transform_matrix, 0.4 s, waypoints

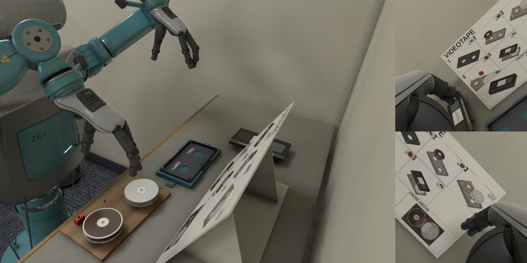R 543 -164 1082, 0 0 -100, 100 0 0, 96, tips 15 -12 123, 21 106 124, 4 106 125. L 482 189 1162, 0 0 -100, -100 0 0, 96, tips 15 12 123, 21 -106 124, 4 -106 125. Base. Camera 860 -495 1416, -33 78 -53, 91 42 5
right matrix: 0.000 1.000 -0.001 0.543 1.000 0.000 0.000 -0.164 0.000 -0.001 -1.000 1.082; gripper: 0.096; thumb: 0.015 -0.012 0.123; index: 0.021 0.106 0.124; middle: 0.004 0.106 0.125
left matrix: 0.000 -1.000 0.000 0.482 -1.000 0.000 0.000 0.189 0.000 0.000 -1.000 1.162; gripper: 0.096; thumb: 0.015 0.012 0.123; index: 0.021 -0.106 0.124; middle: 0.004 -0.106 0.125
base: 0.000 0.000 0.000

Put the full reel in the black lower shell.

base: 0.003 0.006 -0.023
